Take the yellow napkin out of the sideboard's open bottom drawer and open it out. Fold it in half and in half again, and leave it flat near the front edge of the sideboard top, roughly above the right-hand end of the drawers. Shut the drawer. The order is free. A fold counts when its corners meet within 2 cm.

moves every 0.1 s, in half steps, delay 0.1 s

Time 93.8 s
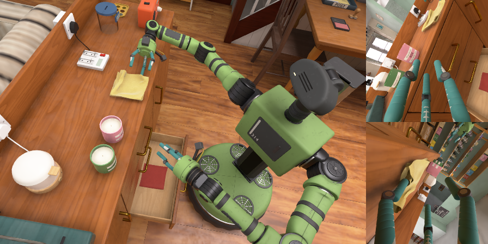C557 R476684433485526404584452474081e551680469 L506689339432521570571541557034e600676257

R499496488494500501500
hold
hold
R500500498
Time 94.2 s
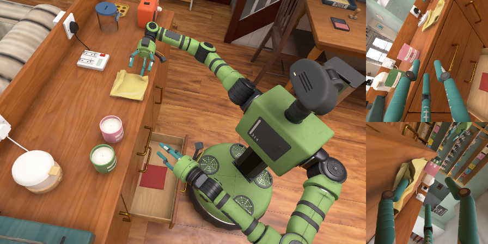C557 R476683431485523404584451476081e551681469 L506689339432521570571541557034e600676257

hold
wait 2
R486498503500498500500
R474498505500496500500
R462498504500494500500
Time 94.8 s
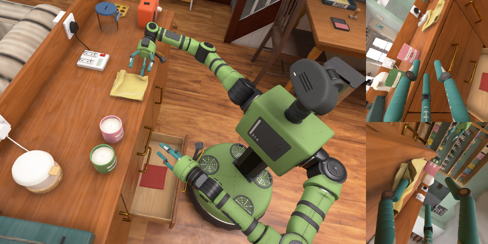C557 R474683432486523404584451476081e549679468 L506689339432521570571541557034e600676257

R458500499500494500500
R463502496500494500500
R473502495
R483502496
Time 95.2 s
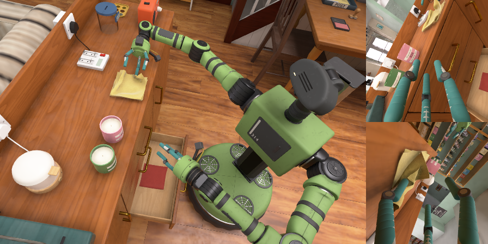C557 R469683432489522403585451479081e540674463 L506689339432521570571541557034e600676257

R494500499500498500500
R498500500
hold
hold
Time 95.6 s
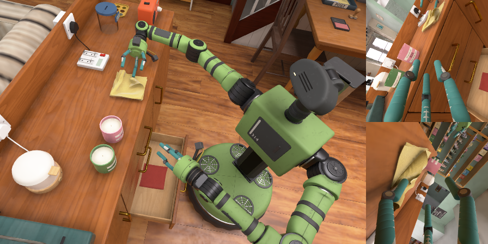C557 R467683431490523403585451480081e538673461 L506689339432521570571541557034e600676257

hold
R497500490504514500500
R494498483508528499500
R494490481512538499500
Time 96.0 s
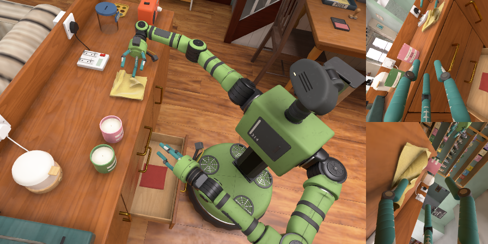C557 R467684430485524404583451475081e542675464 L506689339432521570571541557034e600676257

R492484483514540499500
R490484485516538496500
R489486487515536494500
R489488487515536494500
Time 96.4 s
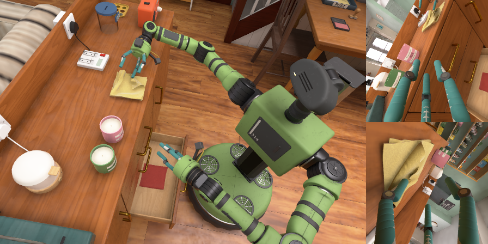C557 R465682427468532411576452455081e552680470 L506689339432521570571541557034e600676257

R489488487515536492500
R486490485517536492500
R486490485517534490500
R489494489511526493500e506498503
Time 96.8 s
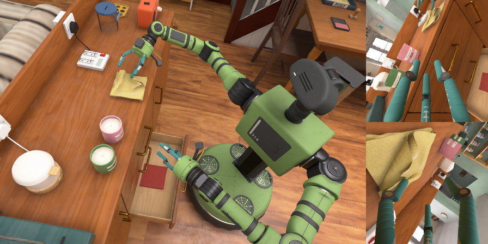C557 R463680425452542423563454437081e557679472 L506689340432521570571541557034e600676257

Re502498502
hold
hold
hold
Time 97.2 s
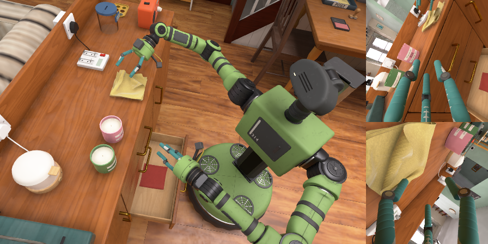C557 R462679424447546429555455430081e557679472 L506689340432521570571541557034e600676257

hold
R523494528502488500500
R546492553502476500500
R562498574500464500500
R564514572498460500500
